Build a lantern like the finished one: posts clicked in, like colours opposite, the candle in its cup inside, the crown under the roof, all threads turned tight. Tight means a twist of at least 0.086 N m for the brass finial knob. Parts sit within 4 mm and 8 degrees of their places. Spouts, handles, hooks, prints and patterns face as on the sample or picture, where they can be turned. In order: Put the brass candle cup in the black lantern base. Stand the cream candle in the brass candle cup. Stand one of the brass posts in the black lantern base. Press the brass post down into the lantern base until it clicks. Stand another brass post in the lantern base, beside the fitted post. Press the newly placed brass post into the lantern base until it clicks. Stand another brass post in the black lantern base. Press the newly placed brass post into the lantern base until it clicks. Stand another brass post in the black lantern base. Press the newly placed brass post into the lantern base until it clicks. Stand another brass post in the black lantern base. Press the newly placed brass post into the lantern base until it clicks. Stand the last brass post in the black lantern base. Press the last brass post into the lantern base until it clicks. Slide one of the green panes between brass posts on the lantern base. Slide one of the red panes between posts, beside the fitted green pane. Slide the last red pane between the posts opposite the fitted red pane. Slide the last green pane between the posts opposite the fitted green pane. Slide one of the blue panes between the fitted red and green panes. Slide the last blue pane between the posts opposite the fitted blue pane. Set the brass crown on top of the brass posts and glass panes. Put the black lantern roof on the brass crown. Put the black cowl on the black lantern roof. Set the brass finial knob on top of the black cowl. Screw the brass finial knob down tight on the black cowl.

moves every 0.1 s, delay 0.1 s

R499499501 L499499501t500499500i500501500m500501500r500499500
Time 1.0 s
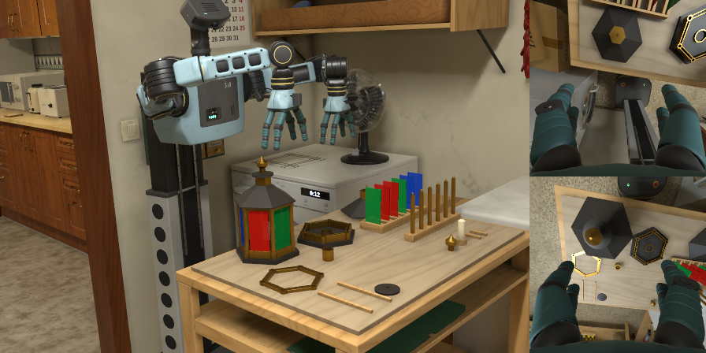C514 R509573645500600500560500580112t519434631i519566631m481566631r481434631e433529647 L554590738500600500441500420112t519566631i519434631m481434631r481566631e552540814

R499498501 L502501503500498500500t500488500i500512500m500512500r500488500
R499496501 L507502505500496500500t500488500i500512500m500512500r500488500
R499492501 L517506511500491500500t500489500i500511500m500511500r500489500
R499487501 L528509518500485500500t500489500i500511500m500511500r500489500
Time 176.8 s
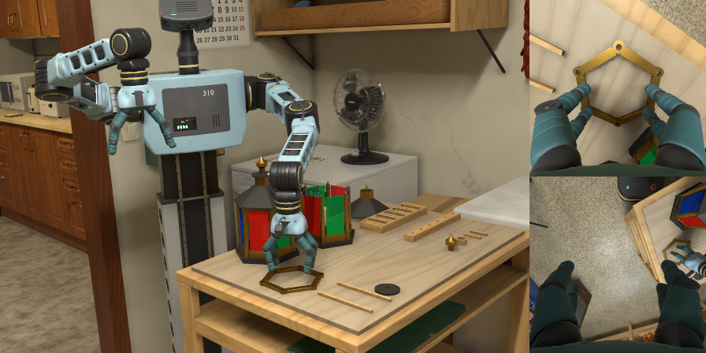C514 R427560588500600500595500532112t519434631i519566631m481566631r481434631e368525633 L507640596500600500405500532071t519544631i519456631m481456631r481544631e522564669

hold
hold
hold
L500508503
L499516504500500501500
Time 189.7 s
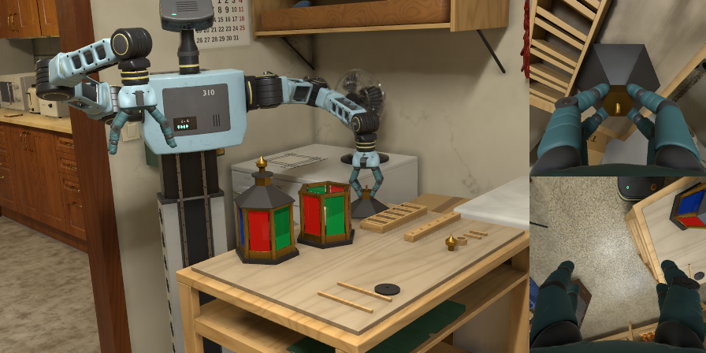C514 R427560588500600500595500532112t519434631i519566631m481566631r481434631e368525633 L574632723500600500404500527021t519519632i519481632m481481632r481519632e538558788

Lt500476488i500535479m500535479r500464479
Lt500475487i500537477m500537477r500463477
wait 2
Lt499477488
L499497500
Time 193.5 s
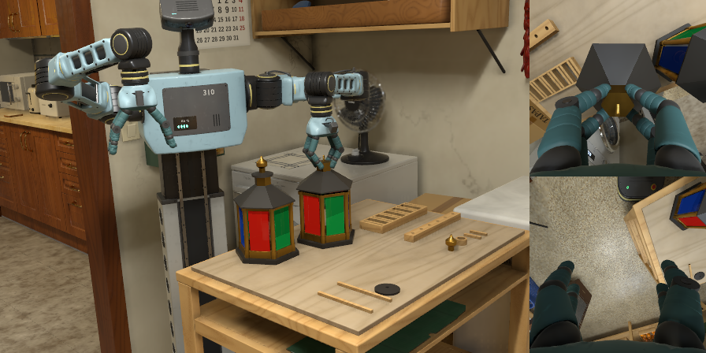C514 R427560588500600500595500532112t519434631i519566631m481566631r481434631e368525633 L536596669502600501404502471017t519516630i519483631m481483631r481517631e567550737

hold
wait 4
L499500501t499481492i501533481m501533481r501467481
Lt499488496i501522490m501522490r501478490
Lt499507504i501502502m501501502r501499502
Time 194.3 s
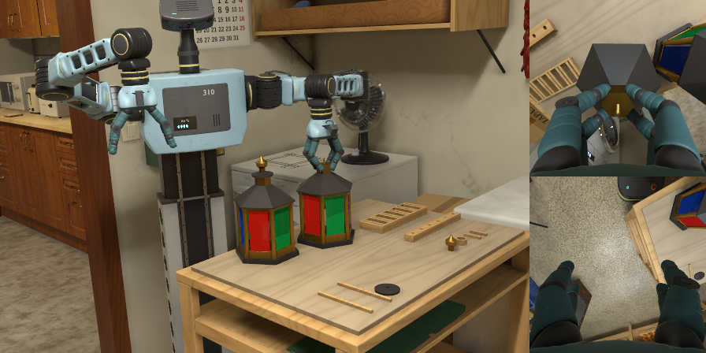C514 R427560588500600500595500532112t519434631i519566631m481566631r481434631e368525633 L535597669501600501404502471017t519517630i519483631m481483631r481517631e567550737

Lt500533505i500474504m500474504r500525504
Lt500540503i500455501m500455501r500541503
Lt500536498i500461499m500461499r500540499
Lt500522495i500472496m500473496r500528496
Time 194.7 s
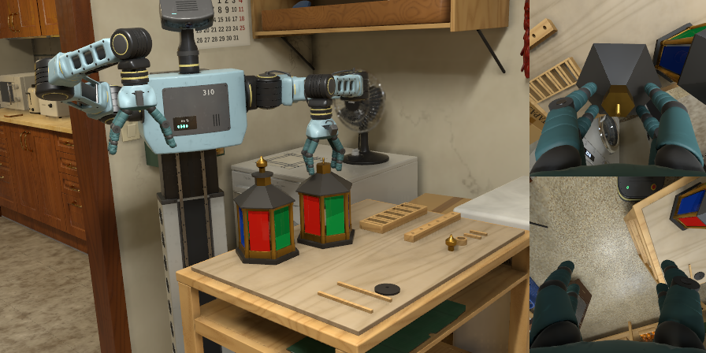C514 R427560588500600500595500532112t519434631i519566631m481566631r481434631e368525633 L535597669502600501404502471090t519555635i519449635m481449635r481550636e567550737

Li500485496m500485496r500516495
hold
L499498501t500496500i500503499m500503499r500498499
L499493501t500488500i500511500m500511500r500489500
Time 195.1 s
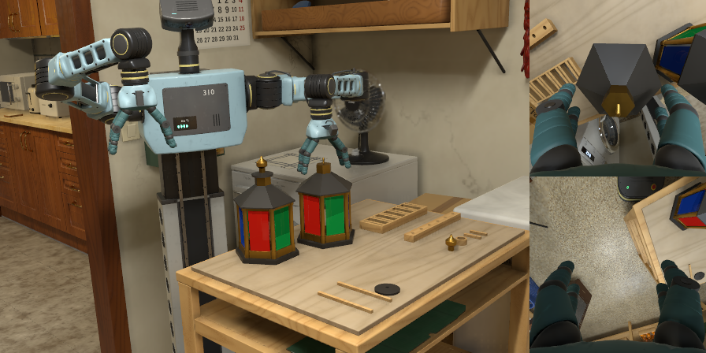C514 R427560588500600500595500532112t519434631i519566631m481566631r481434631e368525633 L535597669502600501404502471112t519564631i519436631m481436631r481564631e567550737

L500485501i500511500m500511500
L499471501t500490499i500510499m500511499r500490499
L499458501t500489499i500510499m500510499r500490499
L499448501t500488495i500511497m500511496r500490497
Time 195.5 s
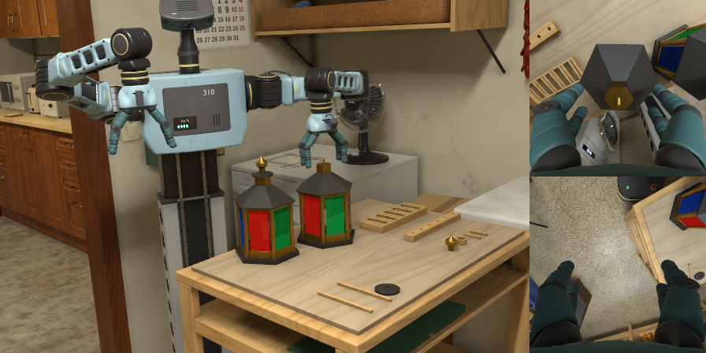C514 R427560588500600500595500532112t519434631i519566631m481566631r481434631e368525633 L535589669502600501404502471083t519549631i519450631m481450631r481550631e567549736

L499447501t500487488i500512490m500512489r500488490
L499456501t500489488i500515485m500515485r500485485
L499468501t500495492i500505491m500506491r500494491
L499482501t500495494i500505493m500505493r500495493
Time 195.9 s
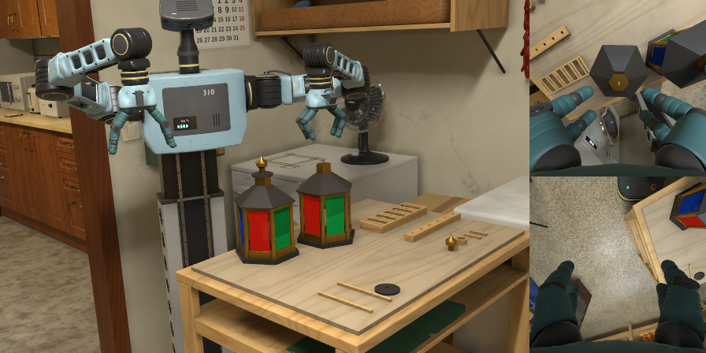C514 R427560588500600500595500532112t519434631i519566631m481566631r481434631e368525633 L535574669502600501404502471054t519535619i519465620m481465619r481535620e567546732

Lt500499500i500501500m500501500r500499500
Lt500492498i500512497m500512497r500488497
Lt500497499i500505499m500505499r500495499
Lt500491496i500514495m500514495r500486495
